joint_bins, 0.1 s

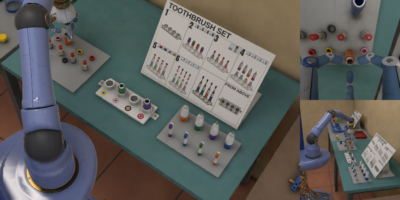R joints -46 49 -15 70 13 63 -30, 517 353 915, -1 0 -100, 50 86 0, 38, tips 0 -27 132, 23 14 132, -23 13 132. Torso joints 530. Base. Camera -285 -560 2186, 48 31 -82, 58 -81 4

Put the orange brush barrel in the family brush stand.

128 130 129 131 128 124 128 52 128 130 128 126 127 128 130 127 128 128 128 128 128
